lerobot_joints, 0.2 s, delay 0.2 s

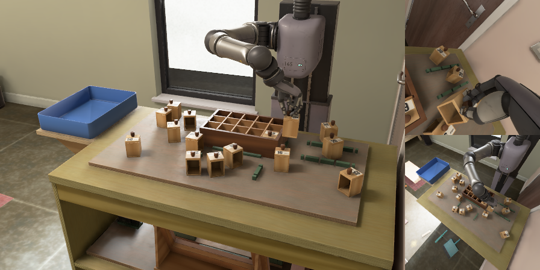R joints 97 21 89 72 -52 -74 -61, 499 66 195, -1 -1 -100, -32 95 0, 6, tips 13 29 105, 20 47 105, 5 48 105, -9 36 47. Torso joints 766. Base. Camera 1660 297 721, -81 -37 -46, -40 92 -3
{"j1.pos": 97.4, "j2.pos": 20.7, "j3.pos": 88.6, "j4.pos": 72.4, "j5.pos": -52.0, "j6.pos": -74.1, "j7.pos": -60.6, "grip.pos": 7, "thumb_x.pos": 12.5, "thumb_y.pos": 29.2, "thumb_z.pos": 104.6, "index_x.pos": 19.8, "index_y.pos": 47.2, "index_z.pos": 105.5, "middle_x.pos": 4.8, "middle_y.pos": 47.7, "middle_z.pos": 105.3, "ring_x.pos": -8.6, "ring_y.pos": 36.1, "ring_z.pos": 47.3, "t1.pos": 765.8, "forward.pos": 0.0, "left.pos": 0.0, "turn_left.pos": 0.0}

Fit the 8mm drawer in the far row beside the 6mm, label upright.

{"j1.pos": 96.1, "j2.pos": 17.0, "j3.pos": 89.9, "j4.pos": 61.6, "j5.pos": -48.9, "j6.pos": -99.4, "j7.pos": -94.7, "grip.pos": 0, "thumb_x.pos": 13.5, "thumb_y.pos": 47.2, "thumb_z.pos": 97.6, "index_x.pos": 18.0, "index_y.pos": 38.7, "index_z.pos": 102.3, "middle_x.pos": 4.5, "middle_y.pos": 39.5, "middle_z.pos": 101.2, "ring_x.pos": -8.6, "ring_y.pos": 36.1, "ring_z.pos": 47.2, "t1.pos": 766.0, "forward.pos": 0.1, "left.pos": -0.2, "turn_left.pos": 0.0}
